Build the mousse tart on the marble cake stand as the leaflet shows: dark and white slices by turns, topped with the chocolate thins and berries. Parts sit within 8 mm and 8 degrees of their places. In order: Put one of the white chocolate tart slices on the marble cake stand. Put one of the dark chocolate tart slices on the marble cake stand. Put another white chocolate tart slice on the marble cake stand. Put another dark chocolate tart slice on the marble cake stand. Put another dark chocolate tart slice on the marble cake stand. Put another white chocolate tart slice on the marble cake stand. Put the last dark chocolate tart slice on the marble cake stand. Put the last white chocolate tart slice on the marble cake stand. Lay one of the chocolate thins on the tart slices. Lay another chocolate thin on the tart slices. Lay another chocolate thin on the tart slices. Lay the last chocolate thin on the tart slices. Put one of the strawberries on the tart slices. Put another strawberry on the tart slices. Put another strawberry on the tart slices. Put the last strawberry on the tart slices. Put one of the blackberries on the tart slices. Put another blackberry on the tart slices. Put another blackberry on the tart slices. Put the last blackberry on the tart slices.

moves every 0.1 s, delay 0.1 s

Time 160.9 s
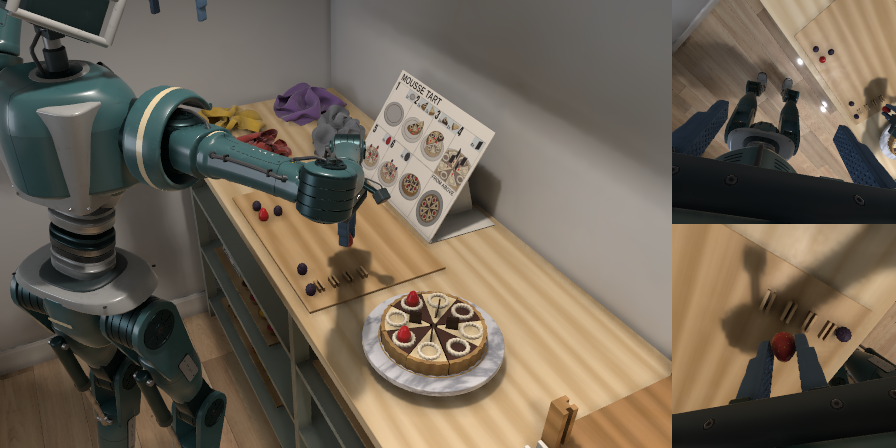C535 R503706531500600500461500408024e492631461 L413605595499600500590501456110e340565591

R543494464
R544493464
R544494464e491501489
R544495464e494503493
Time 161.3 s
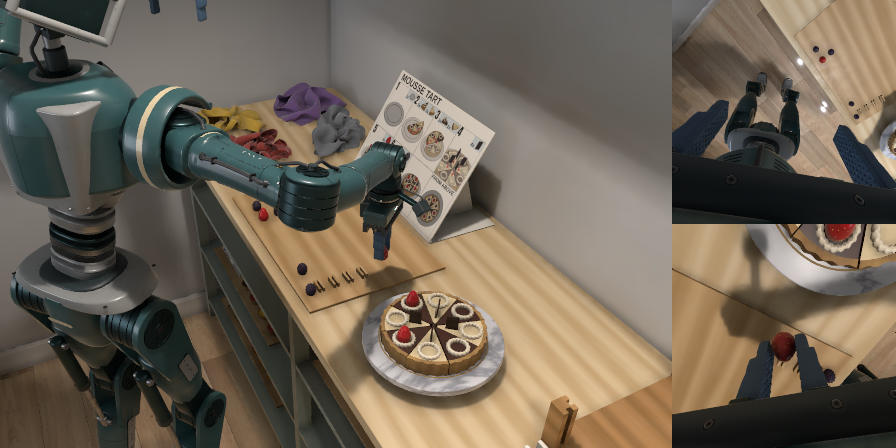C535 R521703515500600500461500408024e485629453 L413606595499600500590501456110e340565592

R544495464e498501498
R544496464e501500501
R543497465500500500500e504503504
R543499465
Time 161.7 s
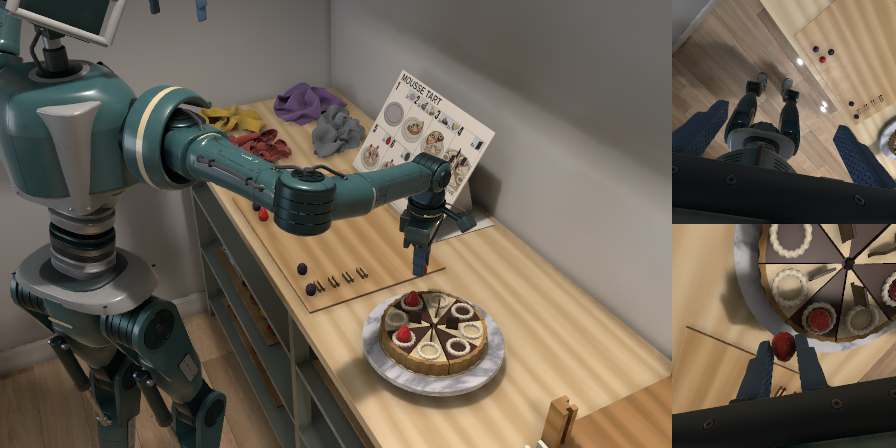C535 R539701500500600500461500408024e484629451 L413606595499600500590501456110e339565592

R539502468
R534506472
R523510482
R512513491
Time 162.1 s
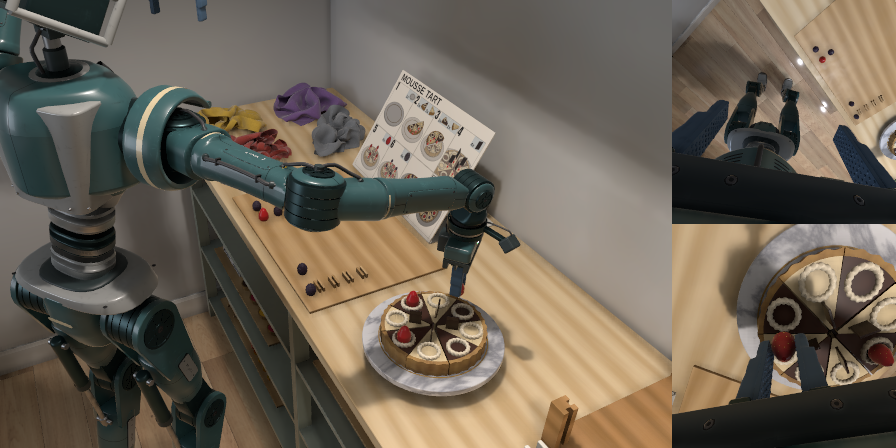C535 R554703487500600500461500408024e488630455 L413606595499600500590501456110e339565592

R504510497
hold
hold
hold
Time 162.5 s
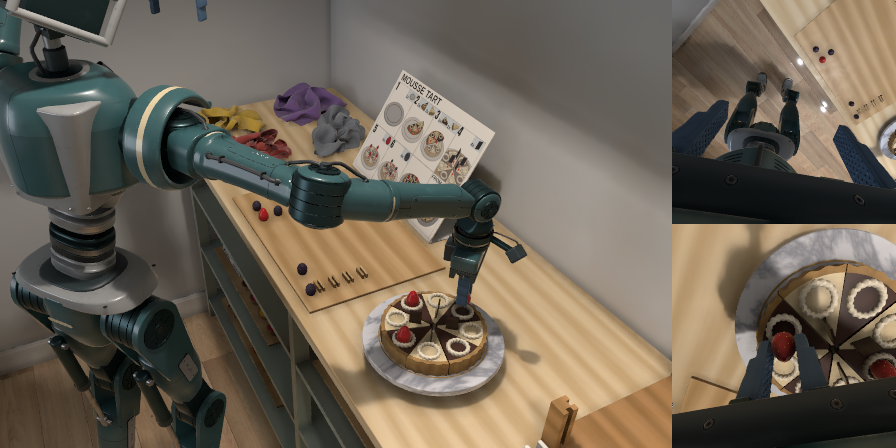C535 R556706485500600500461500408024e489631457 L413606595499600500590501456110e339565592

R501505499500501500500
R501510499
R501512499
R500512499
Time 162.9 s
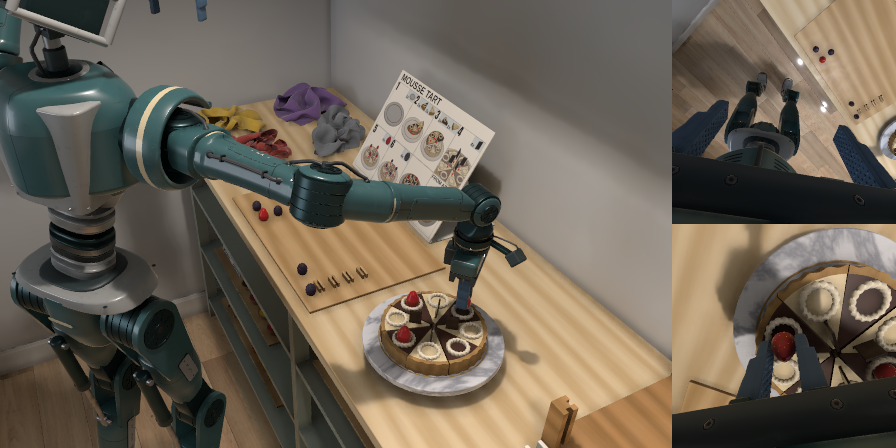C535 R556708485500600500460500408024e490631458 L413606595499600500590501456110e340565592

R500509500
R500506500500500500512
R500503501
R500501500
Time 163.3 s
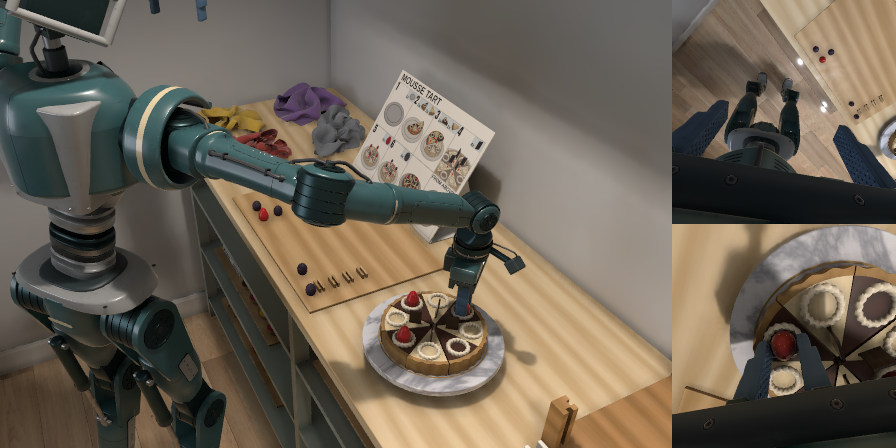C535 R556712485500600500460500408032e491631459 L413606595499600500590501456110e340565592

R500500500
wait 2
R499491500
R497481502
R490474510500499500500e492500488
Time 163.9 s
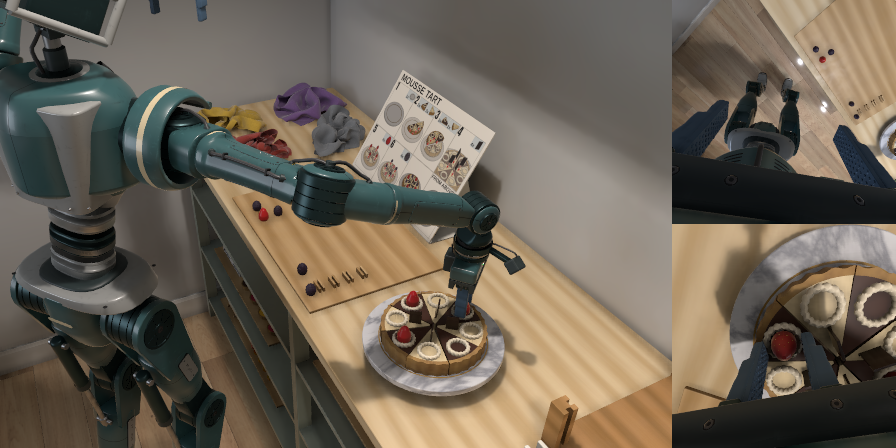C535 R556711485500600500460500408036e490631459 L413606595499600500590501456110e340565592

R481474519500499500503
R471479529500499500500
R463485535500498500500
R460491538500498500500
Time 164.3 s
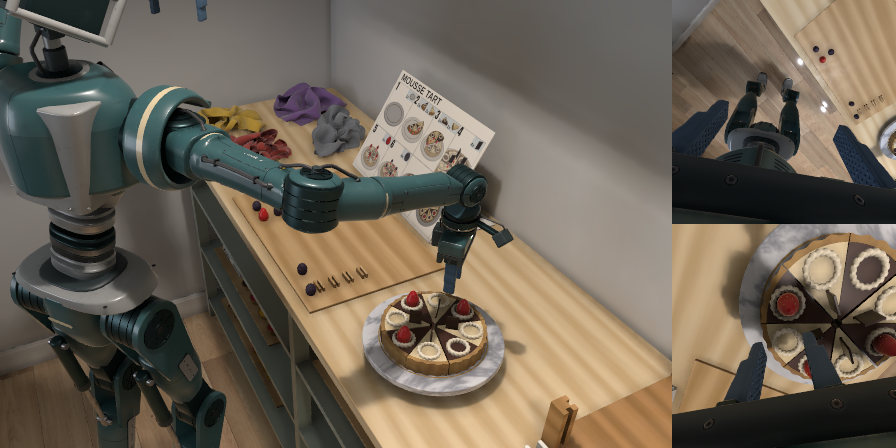C535 R549701492500600500461500408039e486630454 L413606595499600500590501456110e340565592

R459495539500498501500e498502497
R458498540500498501500
R458499540
R458500539500498501500
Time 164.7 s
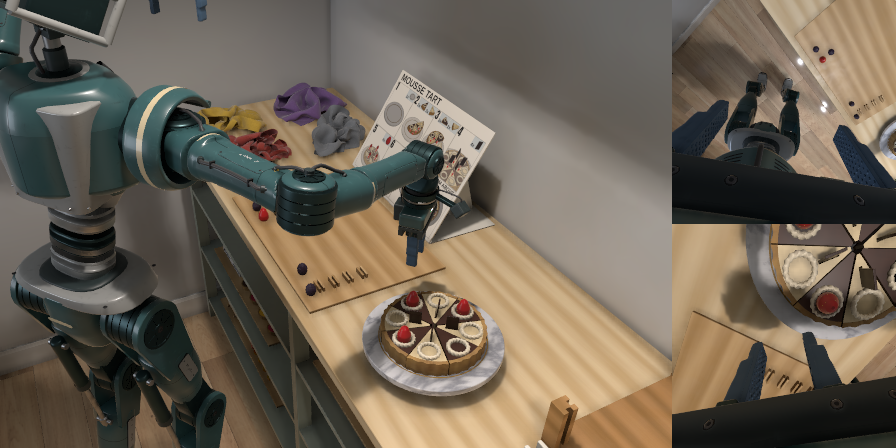C535 R532698509501600500464500407039e485630452 L413606595499600500590501456110e340565591

R459501540500498501500
R459502540500498500500
R458502540500498500500
R458502540500498500500
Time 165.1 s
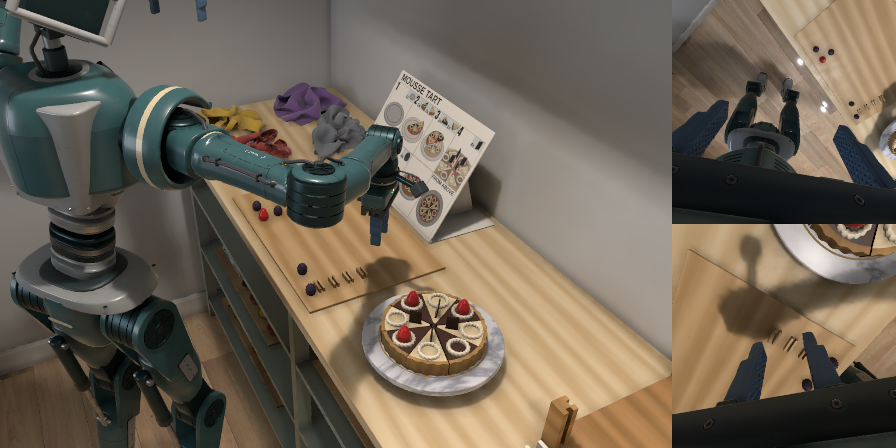C535 R515698526501600499466500406039e489629457 L413606595499600500590501456110e340565592

R459503540500498501500
R459504540501498501500
R459505540501498500500
R458505539500498500500
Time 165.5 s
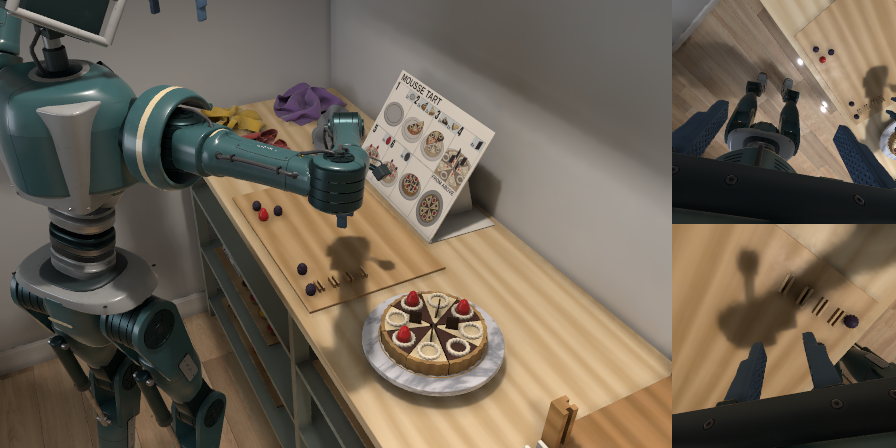C535 R498699543500600500469500405039e497631469 L413606595499600500590501456110e340565591

R458505539500498501500
R458506540501498501500e513506552
R459507539501498500500
R459507540500498500500
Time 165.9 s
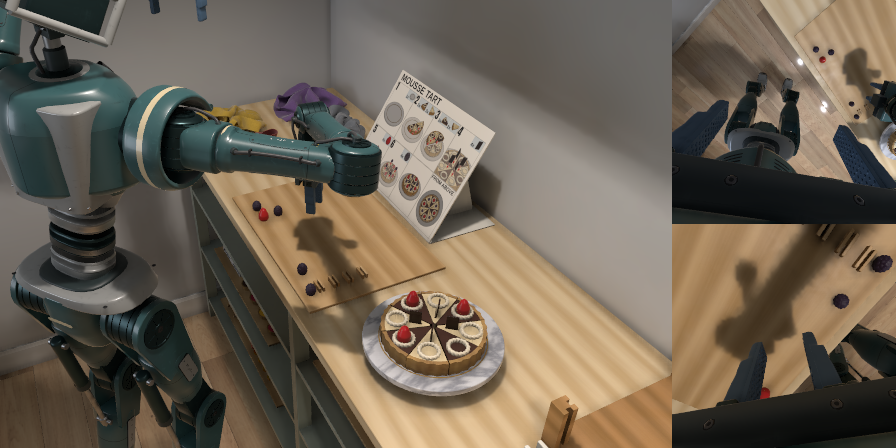C535 R481701559500600500472500404039e504635489 L413606595499600500590501456110e340565591

R458509540500498500500
R459511539500498500500
R460514537
R462518535501498501500e486510552
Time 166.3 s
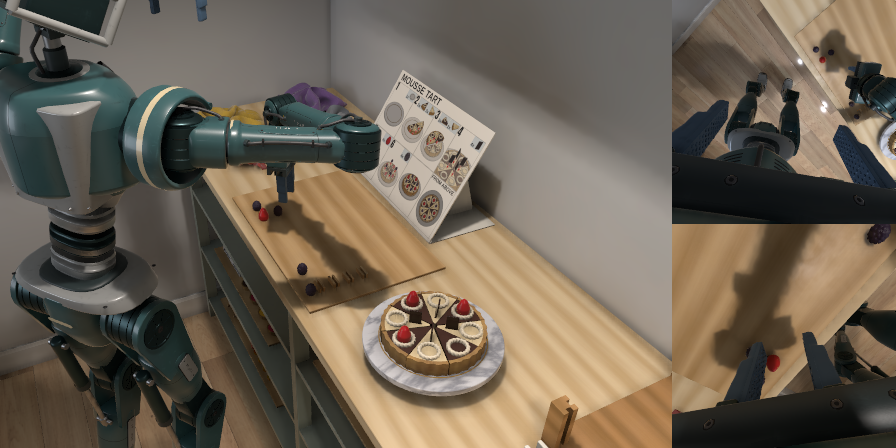C535 R462705578501600499475499403039e503640521 L413606595499600500590501456110e340565591

R468522530e485512542
R479523520501499500500e488511528
R490521509e492512514
R498512502
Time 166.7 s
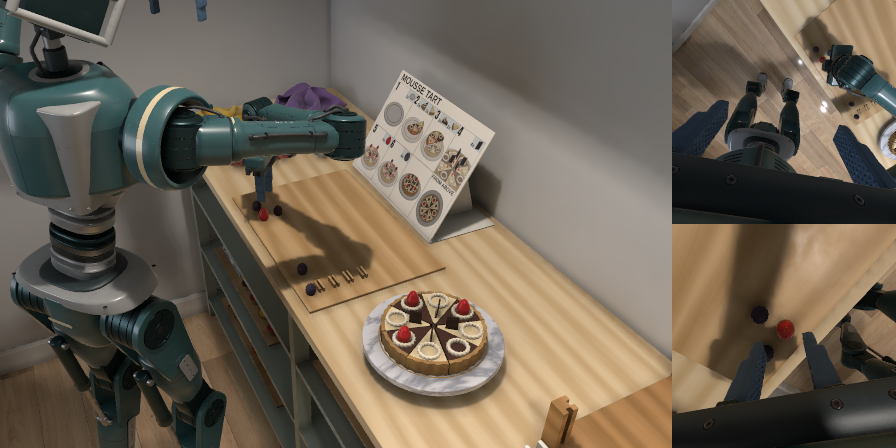C535 R451713589500600499476499403039e499644533 L413606595499600500590501456110e340565591

R500505500
hold
hold
R499505499500499500497
R498510498500499500496
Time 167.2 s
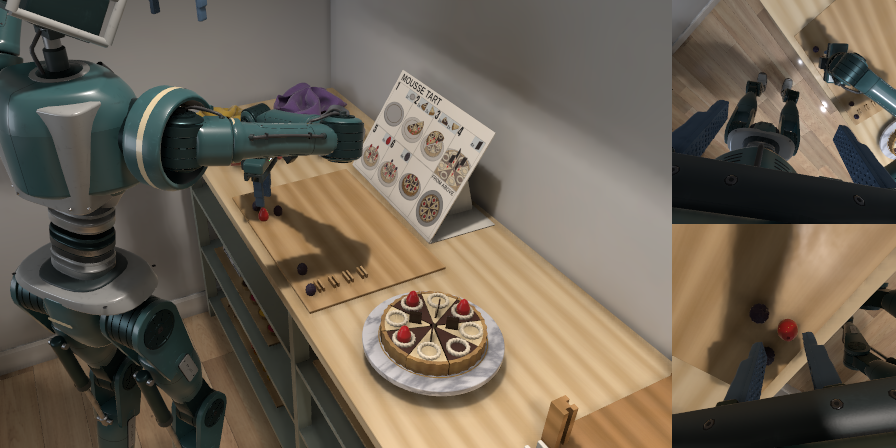C535 R451717589500600500477500403039e498646534 L413606595499600500590501456110e340565591

R498516497
R499518498500500500503
R500517499
R500515500
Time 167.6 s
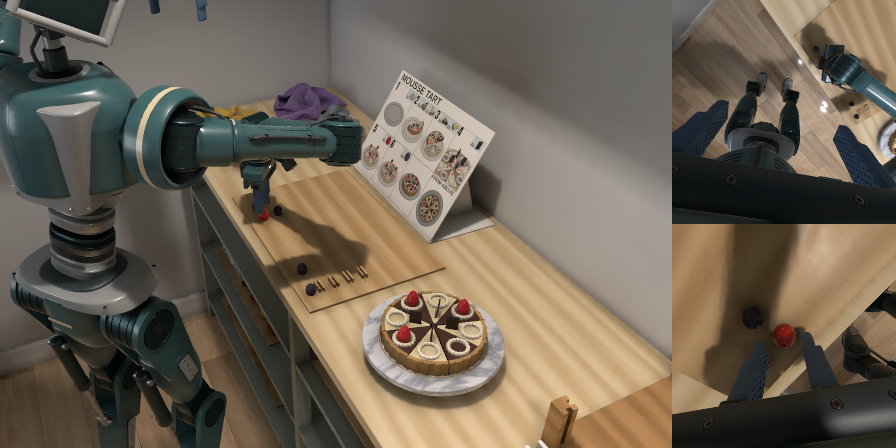C535 R450722589500600500477500403035e498648534 L413606595499600500590501456110e340565591

R499511500
R500506500
R500503500
hold
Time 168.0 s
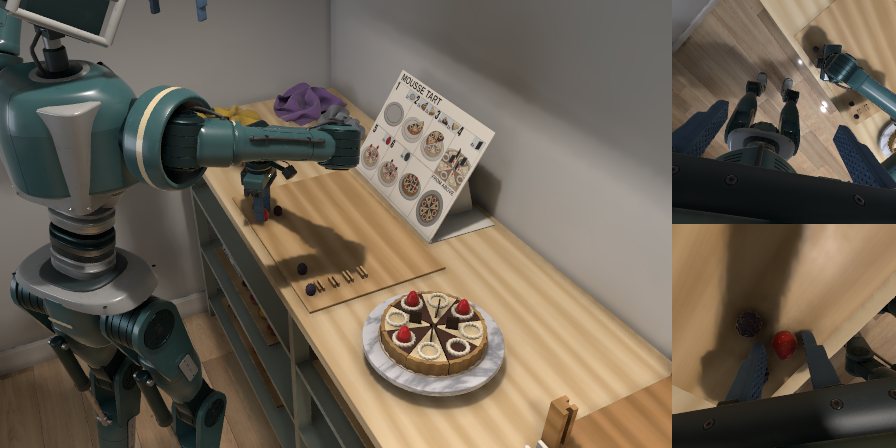C535 R450727589500600500477500403038e497651535 L413606595499600500590501456110e340565591

hold
R500500500500500500497
R500500500500500500496
hold
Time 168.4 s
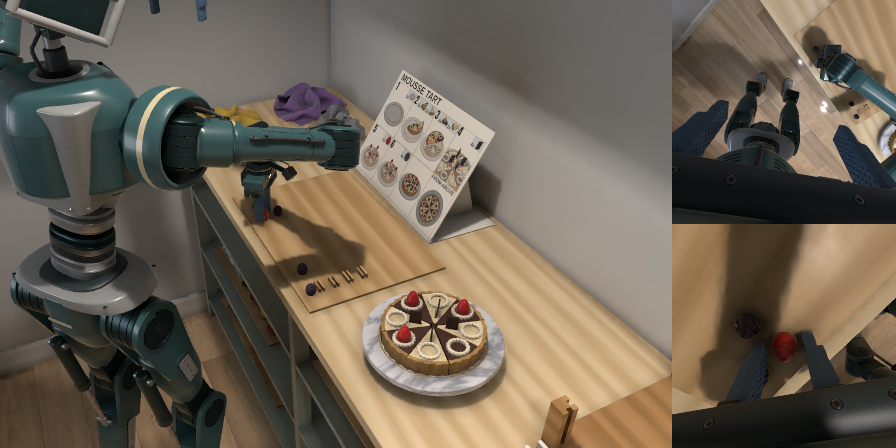C535 R450727589500600500477500403035e497651535 L413606595499600500590501456110e340565591

R500500500500500500497
hold
R500499500500500500497
hold
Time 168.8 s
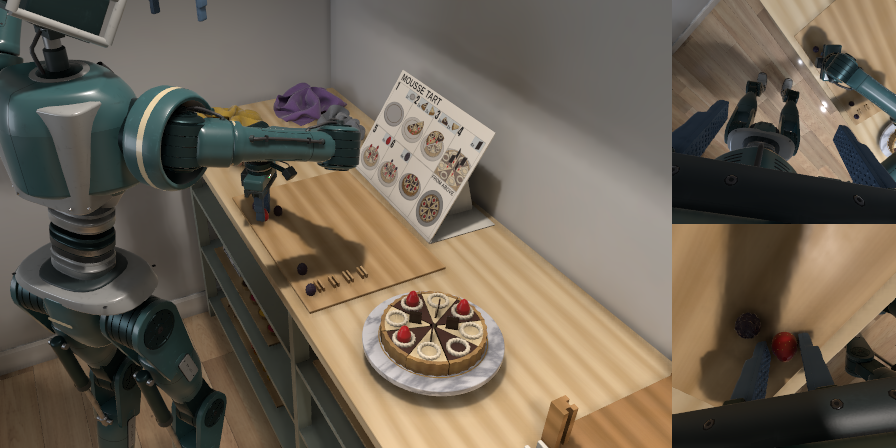C535 R450727589500600500477500403031e497651535 L413606595499600500590501456110e340565591

R500500500500500500497
hold
hold
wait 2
R501491499500500500497
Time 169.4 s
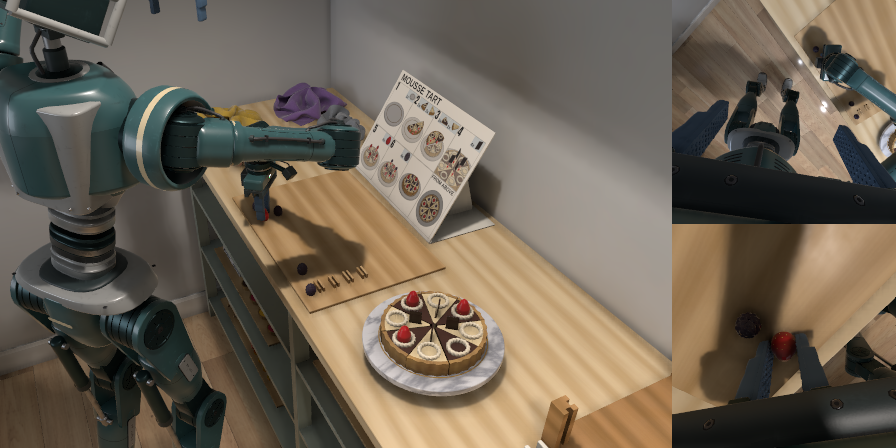C535 R450727589500600500477500403025e497651534 L413606595499600500590501456110e340565591

R503481496500500500496
R512473487500501500509
R521471476500501500497
R529474466500501500496
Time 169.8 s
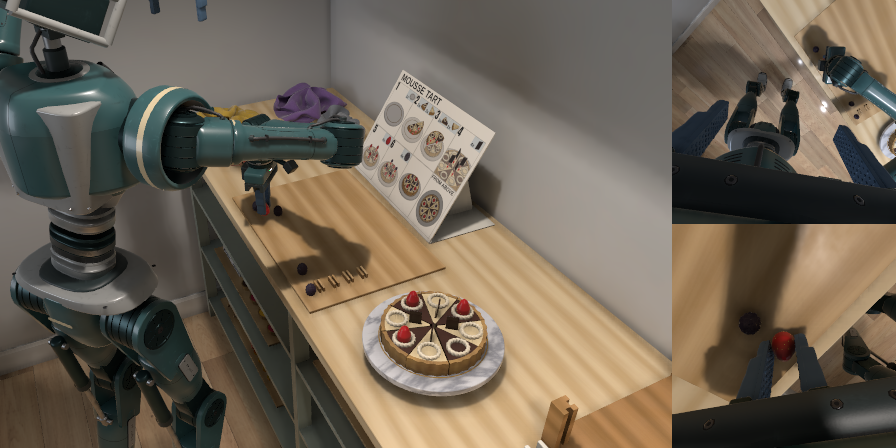C535 R452720586500600500477500403023e499647531 L413606595499600500590501456110e340565591

R533478460500502500509
R535484457499502500509
R537486457
R536489457499501500500
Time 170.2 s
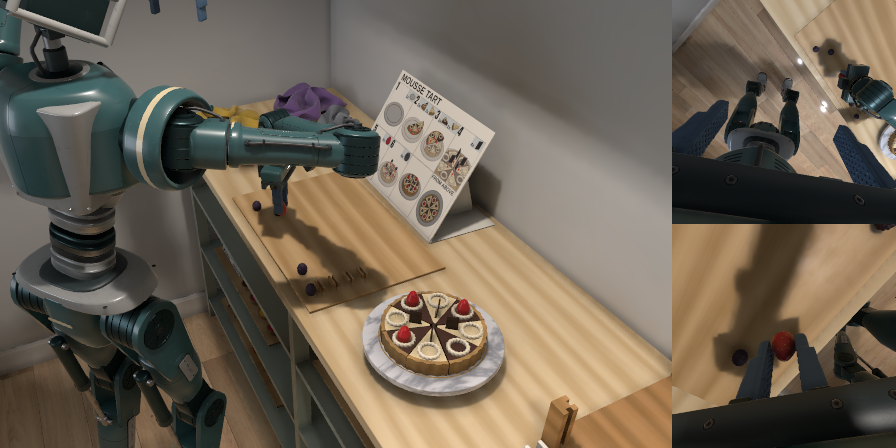C535 R465711570500600500475500403024e505640508 L413606595499600500590501456110e340565591

R536490456499502500500
R536491456500502500500
R536492456500502500500
R536492456499502500500
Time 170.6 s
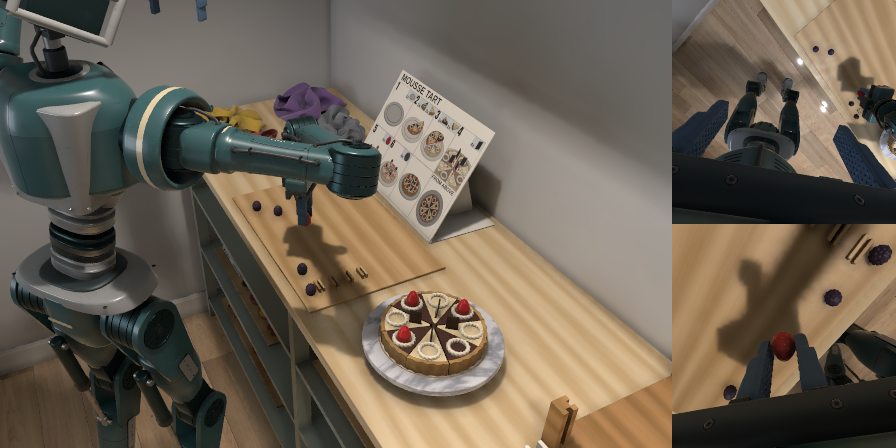C535 R479707551500600500473500404024e502635482 L413606595499600500590501456110e340565592

R536493455499502499500
R536493455499502500500e474492453
R536494456500502500500e472495459
R537494456500502500500e472495464
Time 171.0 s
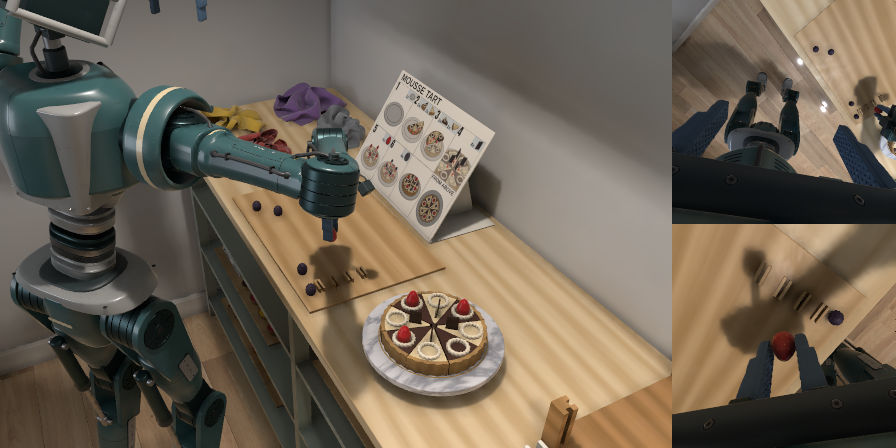C535 R494704533500600500470500405024e491630460 L413606595499600500590501456110e340565592

R536495455e474495471
R536494455499502500500
R536494456
R537496455500502500500
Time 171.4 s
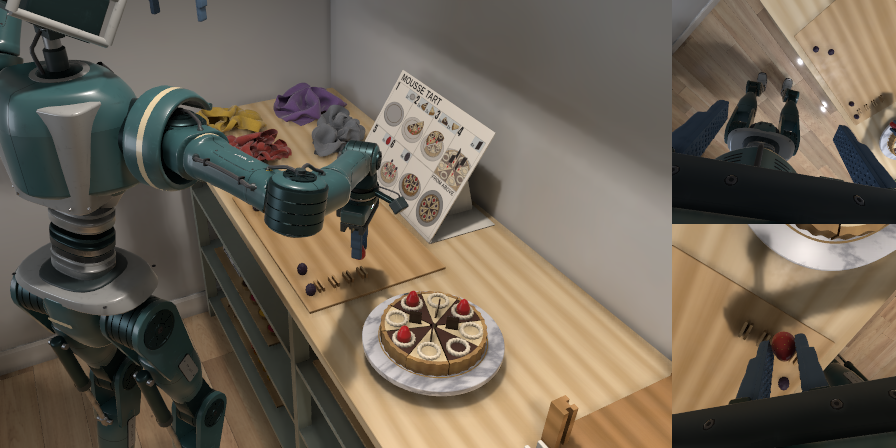C535 R508701514500600500467500405024e480628447 L413606595499600500590501456110e340565591

R536496456500502499500e485500487
R536496456500502499500
R536497456500502500500
R536499456
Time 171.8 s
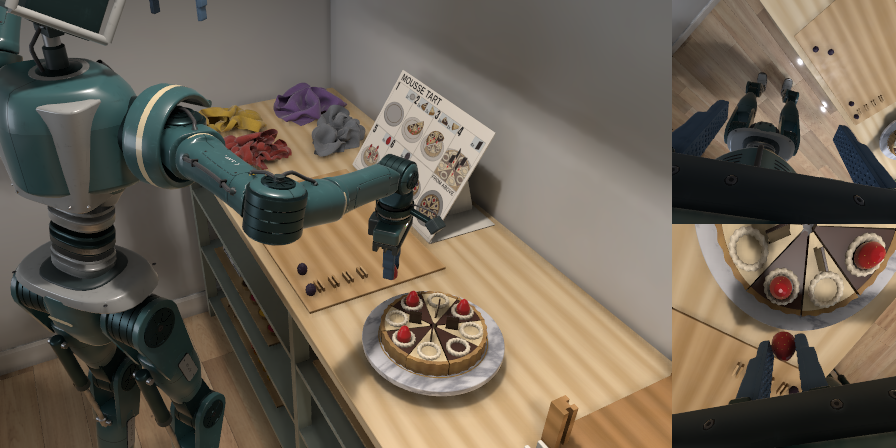C535 R523699495500600500465500406024e473627442 L413605595499600500590501456110e339564592

R536498456499502500500e501502501
R536499457499502499500e504505503
R536501457500502499500e507508505
R533505461
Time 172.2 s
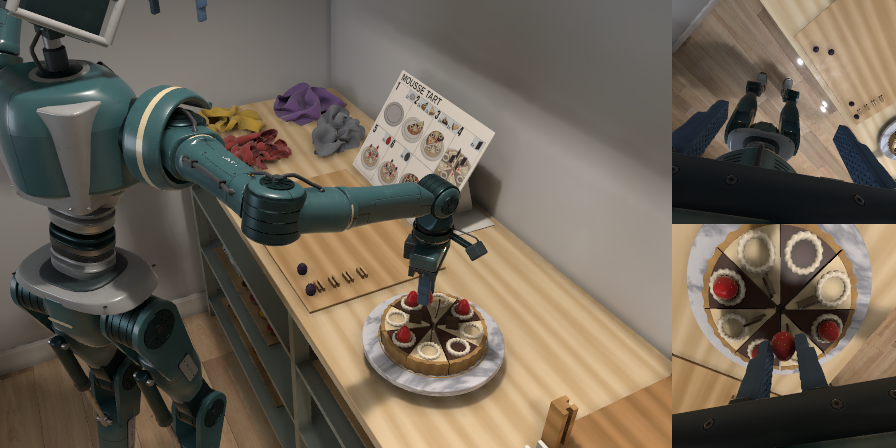C535 R540699474500600500462500408024e475628443 L413606595499600500590501456110e340565592

R527510466500501500500
R518514478
R509516490499501499500
R503511497
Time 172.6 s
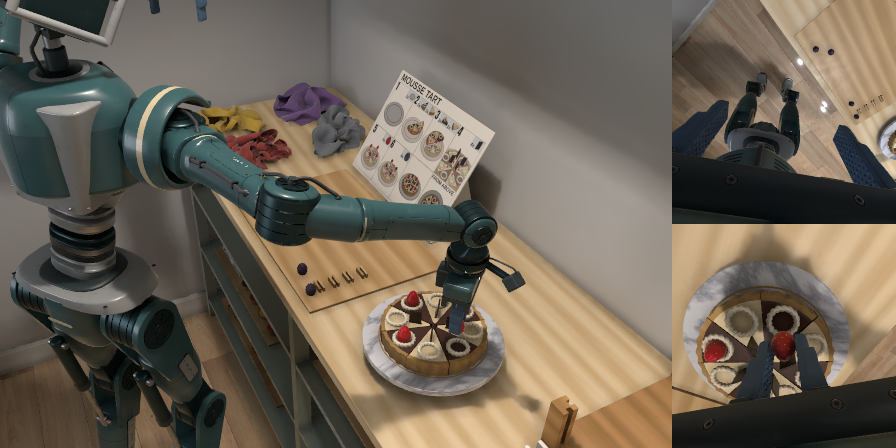C535 R549703462499600501461500408024e478630446 L413606595499600500590501456110e339565592

hold
hold
hold
R501505501500499500500
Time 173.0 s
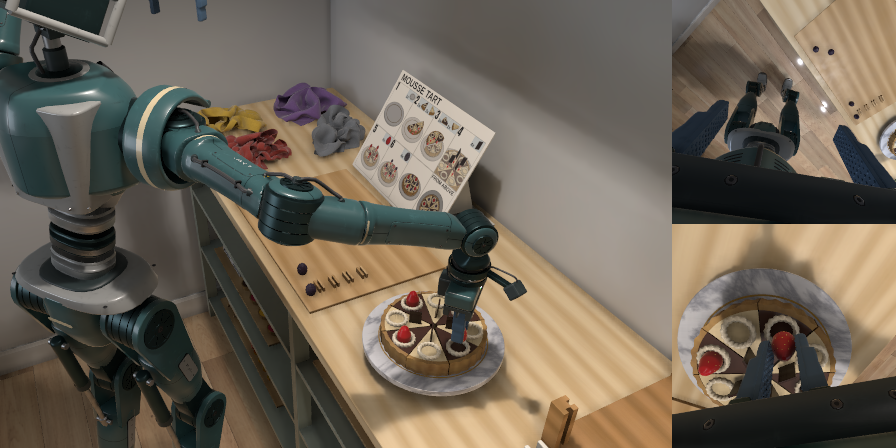C535 R550706461500600500460500408024e479630446 L413606595499600500590501456110e339565592

R501510501
R500513501
R500512501
R500510500
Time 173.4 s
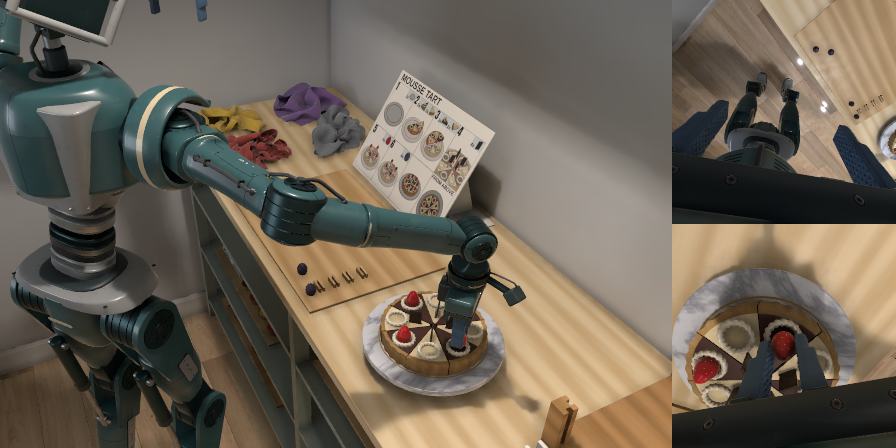C535 R550710461500600500461500408024e480631447 L413606595499600500590501456110e340565592

R500506500500500500512
R500503500
hold
hold
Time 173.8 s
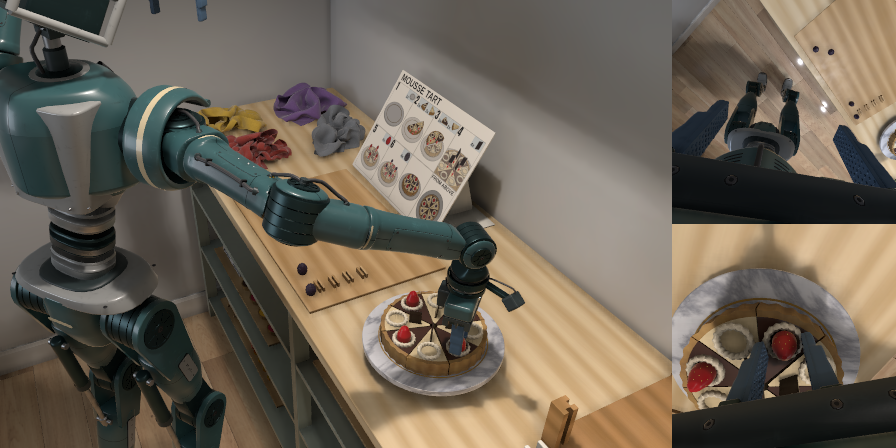C535 R550712461500600500461500408036e481631448 L413606595499600500590501456110e340565592

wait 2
R500491500
R499483501
R496478504e493498493
R491480509500500500497
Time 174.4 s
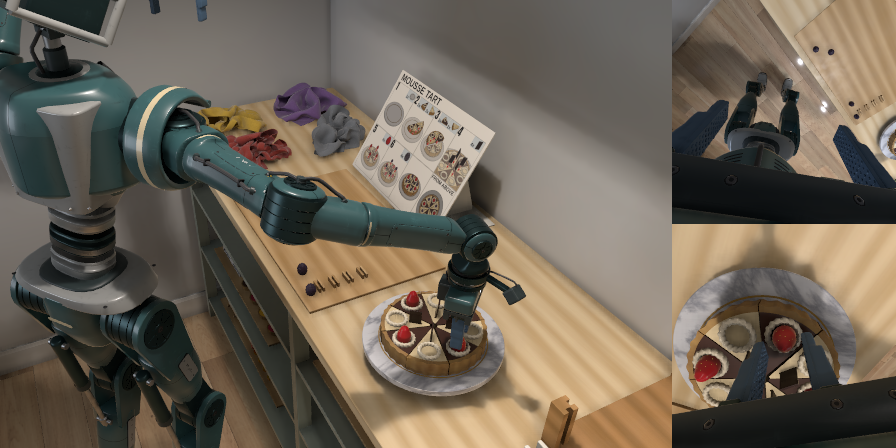C535 R550708461500600500461500408036e480630447 L413606595499600500590501456110e340565592

R481485518
R470491528
R464496535
R461499538e488496491
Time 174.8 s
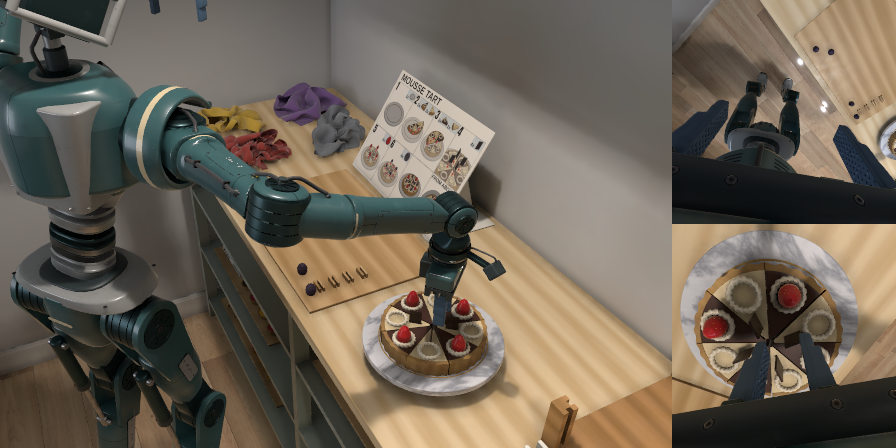C535 R541702471501600500461500408033e475628443 L413606595499600500590501456110e340565592

R460502538e490497493
R461503538e494498496
R461503538e498498499
R461503538e501499501
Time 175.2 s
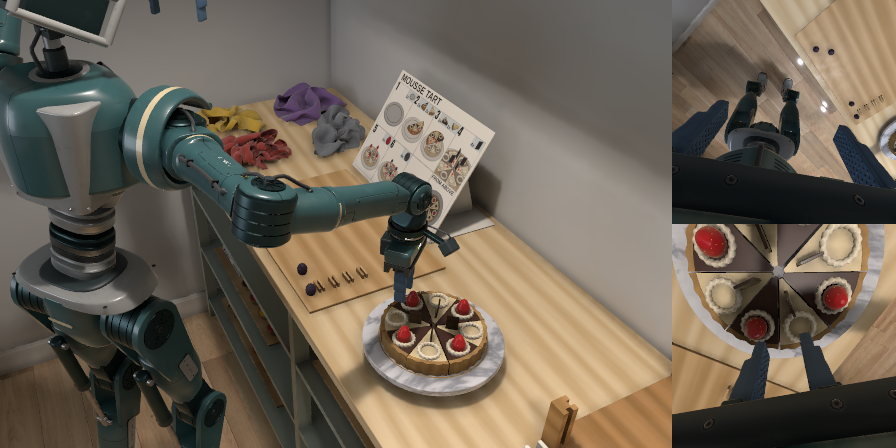C535 R525702487501600500461500408033e470626440 L413606595499600500590501456110e340565592

R460505538e505499504
R460505539e509502507
R461506538e513501510
R461506538500500500500e517504514
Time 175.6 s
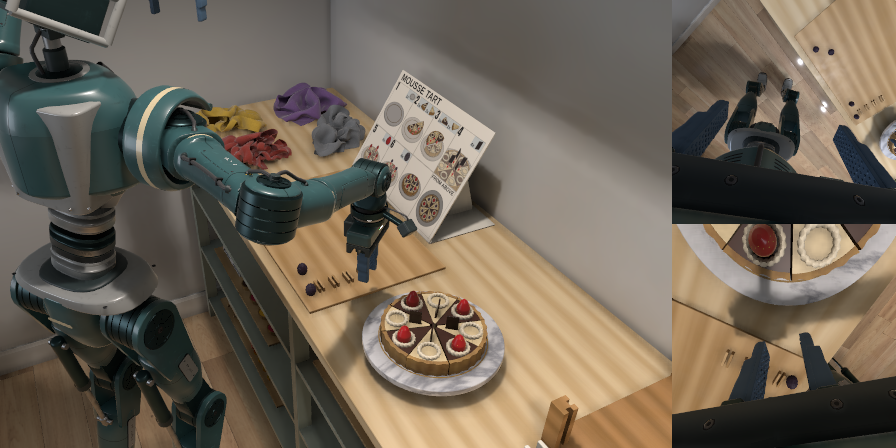C535 R508704503500600500461500408033e472626441 L413606595499600500590501456110e340565591

R461507538e521503517
R461508538e525505523
R462509538e528508528
R461511538
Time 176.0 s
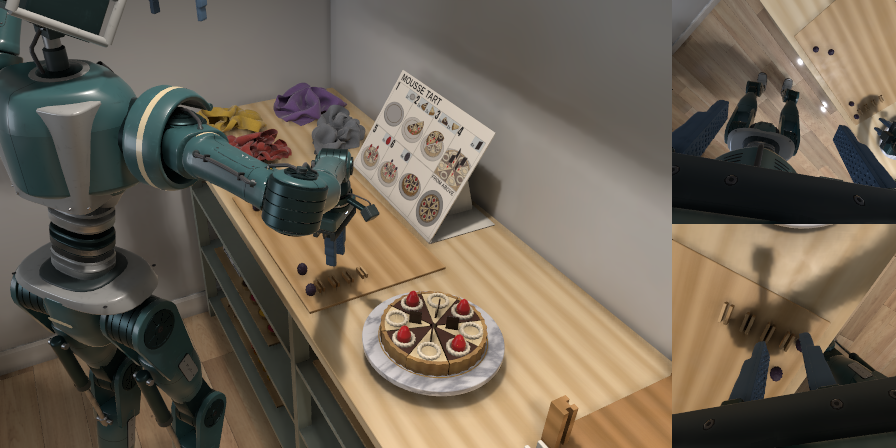C535 R492707519500600500461500408033e481627448 L413606595499600500590501456110e340565591

R464514536
R467517531
R478519521
R489517510
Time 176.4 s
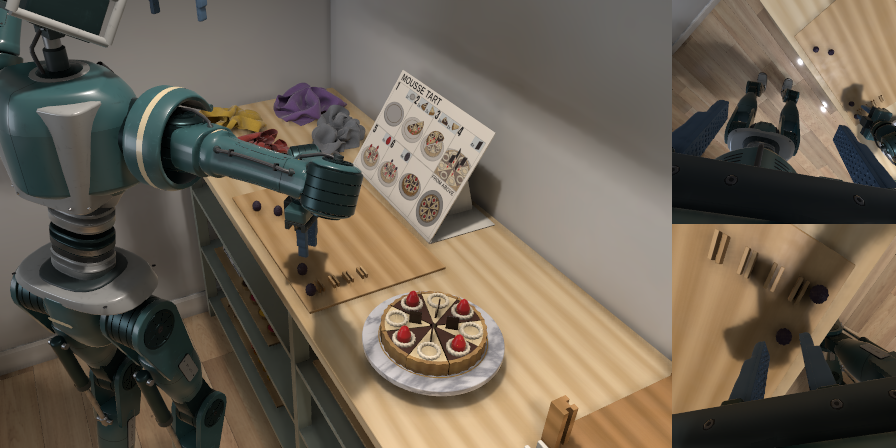C535 R478713534500600500461500408033e494631464 L413606595499600500590501456110e340565591

R497511503
hold
hold
R500500500
R500501500
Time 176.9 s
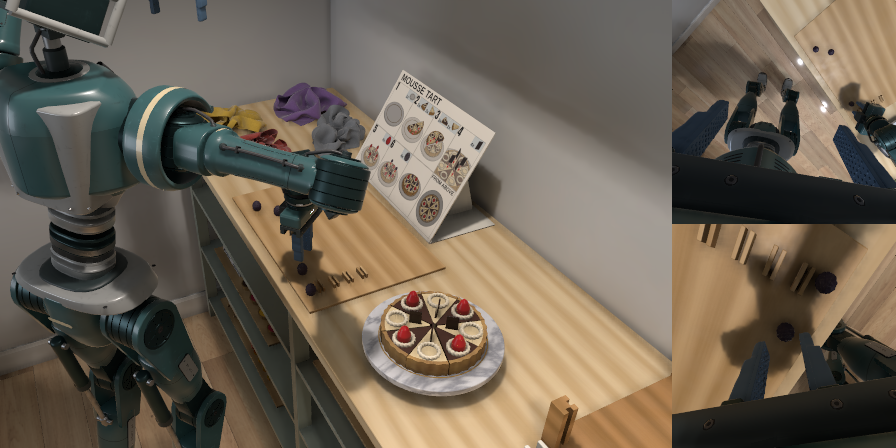C535 R477717535500600500461500408033e497633469 L413606595499600500590501456110e340565591

R499505500500499500500
R498510500
R498515500
R499518500
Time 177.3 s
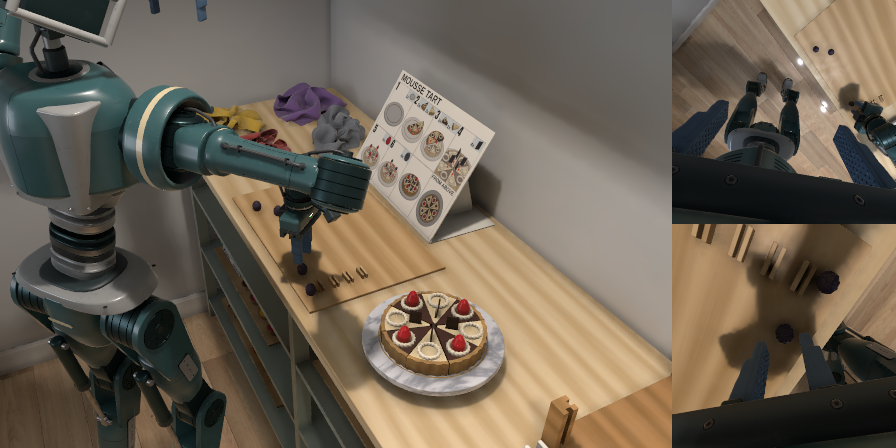C535 R476720535500600500461500408033e497633470 L413606595499600500590501456110e340565591

R499517500
R500514500
R500510499
R500507500
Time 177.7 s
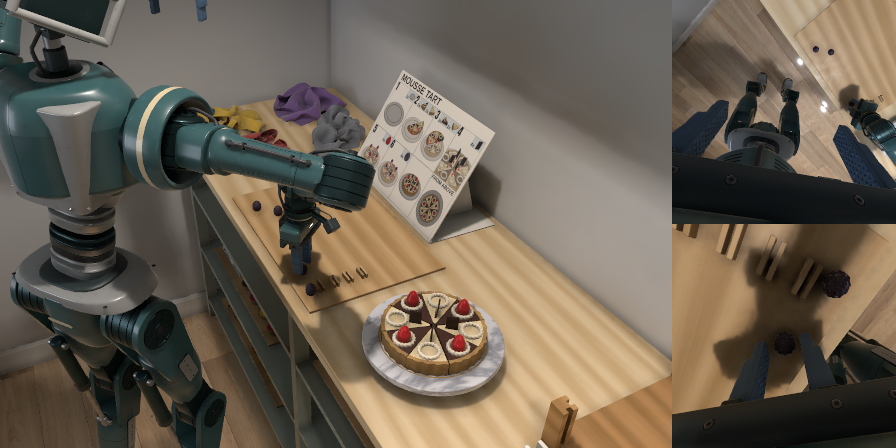C535 R476726535500600500461500408033e499634474 L413606595499600500590501456110e340565591

hold
hold
hold
R500500500500499500497
hold
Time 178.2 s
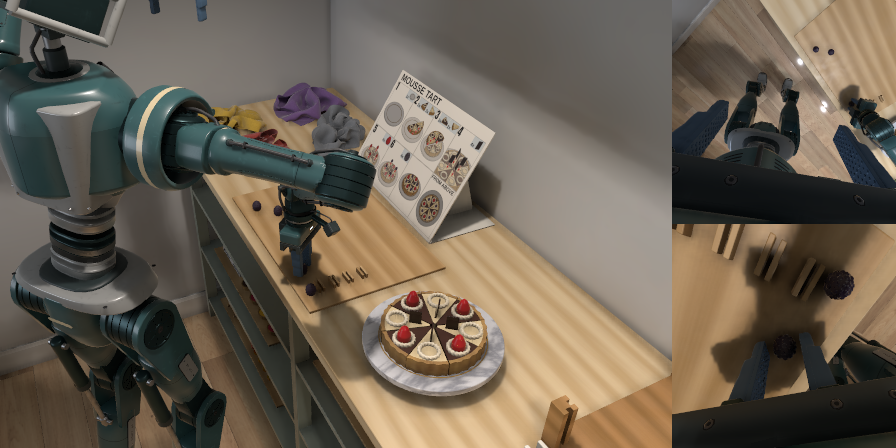C535 R476727535500600500461500408033e499635475 L413606595499600500590501456110e340565591

R500500500500500500497
hold
R500500500500500500497
hold
